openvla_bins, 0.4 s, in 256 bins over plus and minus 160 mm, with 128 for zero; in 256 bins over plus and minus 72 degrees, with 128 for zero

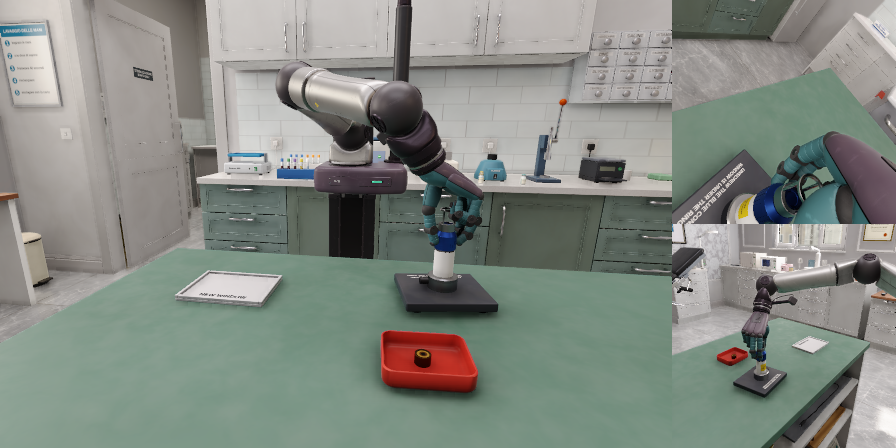R 191 22 622, -1 97 25, 97 -5 25, 28, tips 15 24 124, 24 67 125, 6 66 125, -10 40 59, -21 40 53. Camera 1131, 1 -97 -25

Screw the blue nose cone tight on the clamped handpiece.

128 128 128 128 194 145 35 128 128 128 128 128 128 128 128 128 128 129 127 128 129 127
